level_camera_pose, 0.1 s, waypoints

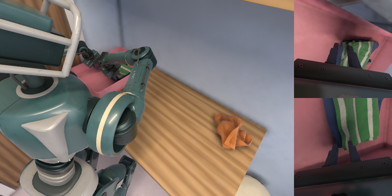R -191 657 828, 12 89 44, 56 -43 71, 28. L -336 661 937, 20 91 37, 56 -42 71, 25. Base. Camera 1475, 1 72 69, 100 -2 0
R452664457512589544556457571028 L416665484520591537556458571025 B500500500

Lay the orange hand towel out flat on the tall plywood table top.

R451664456511590542557459572028 L415665483519591536557460572029
